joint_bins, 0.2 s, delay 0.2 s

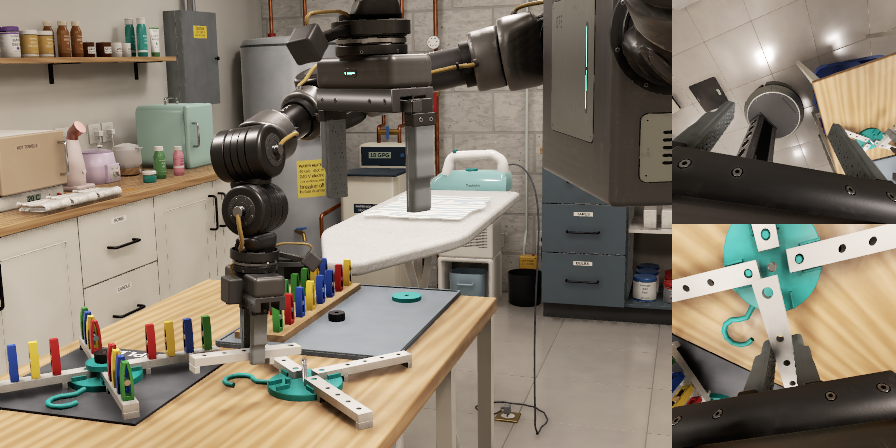R joints 79 14 -102 79 -71 -10 125, 556 -109 66, 6 4 -100, -50 87 0, 21. L joints 137 48 -120 136 -73 25 -150, 384 313 354, 0 0 -100, 60 -80 0, 110. Torso joints 837. Base. Camera 400 1124 469, 2 -98 -17, -100 -2 -3

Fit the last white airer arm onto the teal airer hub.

128 127 128 127 128 128 128 0 128 129 128 128 128 128 127 255 128 128 128 128
